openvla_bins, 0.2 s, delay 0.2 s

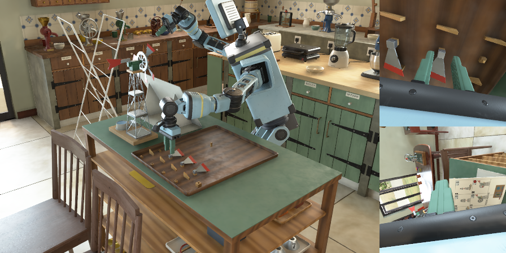R -196 -570 2260, -70 68 -20, 31 55 78, 0. L -91 105 1674, 0 92 40, -61 -32 73, 31. Base. Camera 1692, -1 -92 -40

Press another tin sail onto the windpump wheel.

128 128 128 128 128 128 0 128 132 129 128 128 128 72 128 128 128
